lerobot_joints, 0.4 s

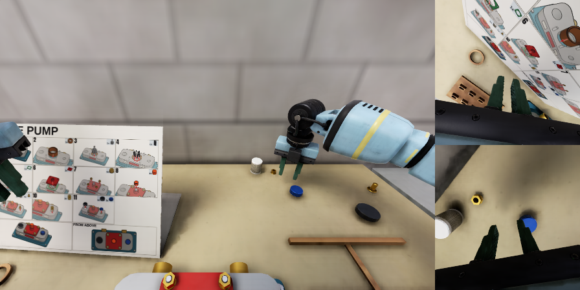R joints 129 32 -90 71 -87 94 -111, 635 -240 59, 2 -1 -100, -50 -87 0, 34. L joints 150 70 -89 109 107 -110 -108, 439 384 188, 1 0 -100, 50 -87 0, 14. Torso joints 303. Base. Camera 233 -3 408, 86 0 -51, 0 -100 0
{"right_j1.pos": 128.9, "right_j2.pos": 32.5, "right_j3.pos": -90.2, "right_j4.pos": 71.1, "right_j5.pos": -87.5, "right_j6.pos": 93.6, "right_j7.pos": -111.3, "right_grip.pos": 31, "left_j1.pos": 149.5, "left_j2.pos": 70.1, "left_j3.pos": -89.4, "left_j4.pos": 108.9, "left_j5.pos": 106.7, "left_j6.pos": -110.1, "left_j7.pos": -108.3, "left_grip.pos": 13, "t1.pos": 303.1, "forward.pos": 0.0, "left.pos": 0.0, "turn_left.pos": 0.0}

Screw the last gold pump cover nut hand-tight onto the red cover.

{"right_j1.pos": 128.9, "right_j2.pos": 32.6, "right_j3.pos": -90.2, "right_j4.pos": 71.2, "right_j5.pos": -87.5, "right_j6.pos": 93.6, "right_j7.pos": -111.3, "right_grip.pos": 31, "left_j1.pos": 149.5, "left_j2.pos": 70.0, "left_j3.pos": -89.4, "left_j4.pos": 109.0, "left_j5.pos": 106.8, "left_j6.pos": -110.1, "left_j7.pos": -108.2, "left_grip.pos": 13, "t1.pos": 303.0, "forward.pos": 15.4, "left.pos": 17.0, "turn_left.pos": 0.0}
